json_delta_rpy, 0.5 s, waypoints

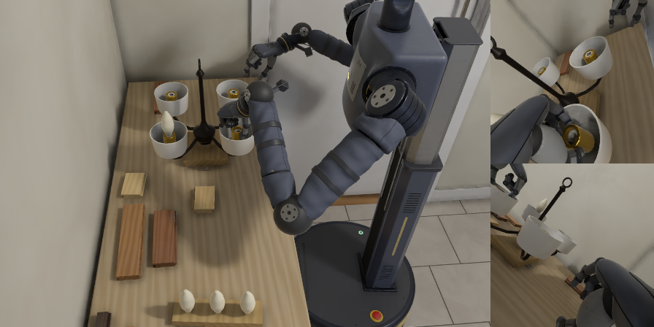R 393 -325 962, 47 24 -85, 76 38 53, 32, tips 15 14 124, 15 79 126, 6 44 74, -10 40 66, -21 39 60. L 434 27 999, 0 0 -100, -66 75 0, 17, tips 12 -24 124, 15 -68 125, 7 -45 68, -10 -42 61, -22 -41 55. Base. Camera 389 1093 1894, 2 -72 -69, -100 -3 0

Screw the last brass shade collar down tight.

{"right": {"position": {"x": 0.2, "y": 0.3, "z": 0.2}, "thumb": {"thumb_x": 0.2, "thumb_y": -0.1, "thumb_z": 0.0}, "index": {"index_x": 0.0, "index_y": 0.1, "index_z": 0.0}, "middle": {"middle_x": -0.5, "middle_y": 0.0, "middle_z": -0.4}, "ring": {"ring_x": -0.1, "ring_y": -0.1, "ring_z": -0.4}, "little": {"little_x": 0.4, "little_y": 0.4, "little_z": -0.1}}, "left": {"position": {"x": 0.5, "y": 0.7, "z": -0.1}, "rotation": {"roll": 0.4, "pitch": -0.2, "yaw": -0.2}, "grip": 0.00, "thumb": {"thumb_x": -4.2, "thumb_y": -25.3, "thumb_z": -4.5}, "index": {"index_x": 6.7, "index_y": 21.4, "index_z": -6.9}, "middle": {"middle_x": 0.0, "middle_y": -0.2, "middle_z": -1.0}, "little": {"little_x": 0.1, "little_y": 0.0, "little_z": 0.6}}, "base": {"forward": 0.2, "left": 0.1, "turn_left": 0.0}}
